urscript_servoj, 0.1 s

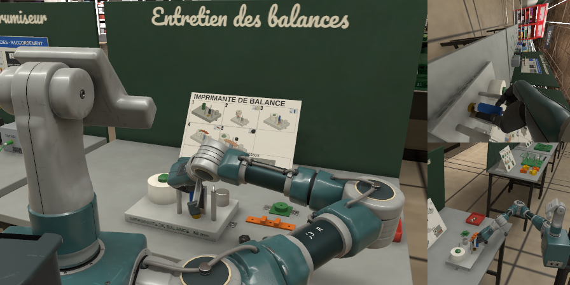R joints 95 52 -87 120 58 -52 -10, 571 -62 121, 69 -18 -71, 25 97 0, 6, tips 15 31 124, 15 61 125, 7 45 63, -10 43 56, -22 42 51. Torso joints 560. Base. Camera -320 -221 572, 94 11 -33, 11 -99 0
servoj([1.6628, 0.9018, -1.5125, 2.0994, 1.0079, -0.9126, -0.1762])
rq_move(238)
set_thumb([0.015, 0.031, 0.124])
set_index([0.015, 0.061, 0.125])
set_middle([0.007, 0.045, 0.063])
set_ring([-0.010, 0.043, 0.056])
set_little([-0.022, 0.042, 0.051])
set_torso([0.560])
set_base([0.000, 0.000, 0.0000])

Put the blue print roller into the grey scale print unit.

servoj([1.6558, 0.8927, -1.5128, 2.0569, 1.0201, -0.8878, -0.2108])
rq_move(255)
set_thumb([0.017, 0.051, 0.117])
set_index([0.019, 0.042, 0.118])
set_ring([-0.011, 0.042, 0.056])
set_base([0.000, 0.000, -0.0004])
